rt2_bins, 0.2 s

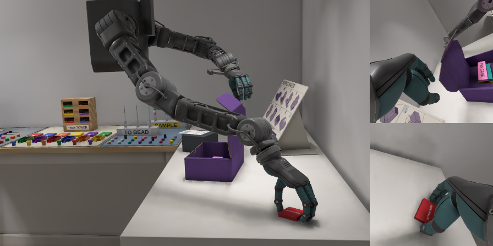R 602 -659 14, 0 0 -100, 80 -60 1, 64, tips 15 8 124, 21 86 125, 4 88 125, -12 88 122. L 462 -37 227, 17 -38 -91, -38 82 -42, 29, tips 15 -25 125, 21 -69 125, 4 -68 125, -13 -69 121. Base. Camera 497 -1681 422, -15 97 -17, 99 15 -5

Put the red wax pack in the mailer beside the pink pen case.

0 128 128 128 128 128 128 111 128 130 128 128 126 128 128 127 128 128 125 128 128 128 128 128 128 128 179 128 128 128 128 128 128 128 128 128 128 128 128 128 128 128
